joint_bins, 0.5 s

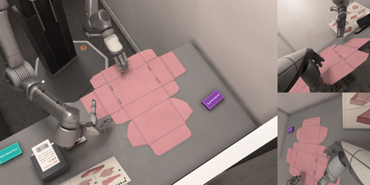R joints 24 19 3 87 62 -102 58, 595 -209 968, -43 84 -33, 61 1 -79, 104, tips 9 -10 133, 25 112 135, 6 112 135, -11 113 131. L joints -13 12 -47 108 -44 -39 50, 450 34 886, 42 -12 -90, -87 24 -44, 74, tips 12 -9 134, 24 -107 136, 6 -90 135, -11 -89 131. Torso joints 893. Base. Camera 951 -451 2170, -23 32 -92, 73 68 5

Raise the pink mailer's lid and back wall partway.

149 136 144 59 180 129 125 255 128 128 128 128 128 128 128 128 128 128 128 128 128 128 128 128 128 128 128 151 129 123 128 128 128 128 128 134 128 128 134 128 128 128 128 128
